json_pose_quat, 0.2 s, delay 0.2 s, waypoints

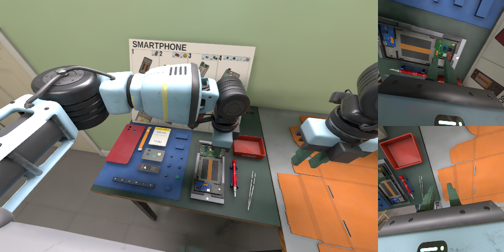R 436 -242 118, 0 0 -100, -1 -100 0, 30. L 494 -38 34, 0 0 -100, 100 -2 0, 15. Base. Head 9 49. Camera 222 12 444, 65 10 -75, 15 -99 0
{"right": {"position": [0.436, -0.242, 0.118], "rotation": [0.001, -1.000, 0.007, -0.002], "gripper": 0.030}, "left": {"position": [0.494, -0.038, 0.034], "rotation": [0.000, -0.713, -0.702, 0.001], "gripper": 0.015}, "base": [0.000, 0.000, 0.000], "head": [0.152, 0.849]}

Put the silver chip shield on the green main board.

{"right": {"rotation": [0.000, -1.000, 0.002, -0.003]}, "left": {"position": [0.493, -0.038, 0.028], "rotation": [0.001, -0.710, -0.704, 0.000], "gripper": 0.013}}
